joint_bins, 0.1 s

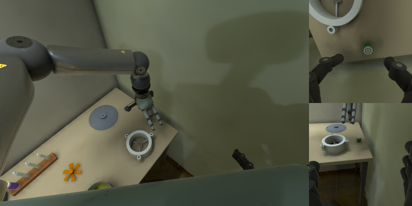R joints -65 -4 52 129 -72 33 86, 181 -278 227, 80 55 -23, 58 -81 10, 126, tips 0 -75 145, 23 74 147, 0 74 147, -23 74 147. L joints 91 8 -111 88 -69 5 20, 493 -2 163, -5 -2 -100, 86 50 -5, 63, tips 0 46 145, 23 -103 129, 0 -34 147, -23 -103 129. Torso joints 898. Base. Camera 124 -9 777, 57 -6 -82, -11 -99 0

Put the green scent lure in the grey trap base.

129 129 126 126 128 127 126 255 128 128 128 128 128 128 128 128 128 128 128 128 123 125 126 120 131 127 141 105 128 126 128 128 128 128 128 128 128 128 128 128 131 128 128 128
